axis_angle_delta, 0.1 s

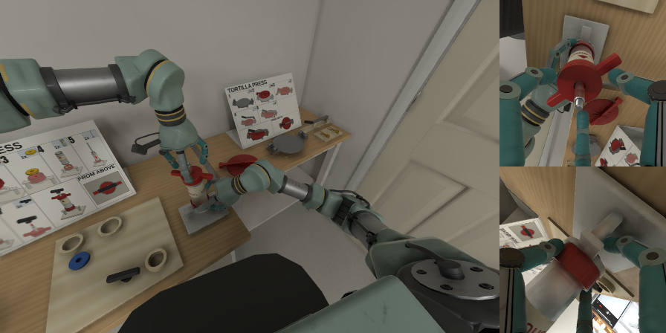R 501 -11 53, 32 72 -62, -92 8 -39, 61, tips 0 -34 146, 31 18 147, -37 27 148. L 504 4 221, 0 -1 -100, 58 81 0, 70, tips 0 42 146, 37 -22 147, -37 -21 147. Base. Camera 104 -29 575, 68 -25 -69, -35 -94 0

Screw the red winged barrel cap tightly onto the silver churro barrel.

right position: -0.1 -0.1 -0.1; rotation: -0.61 -0.64 0.47 0.2; gripper: 4.6; thumb: 0.0 1.6 -0.6; index: -0.1 0.1 0.0; middle: 1.8 -1.6 -0.4
left position: -0.1 0.0 -0.1; rotation: 0.01 0.01 1.00 35.0; thumb: 0.0 0.0 0.0; index: 0.0 0.0 0.0; middle: 0.0 0.0 0.0
base: 0.0 0.0 0.0
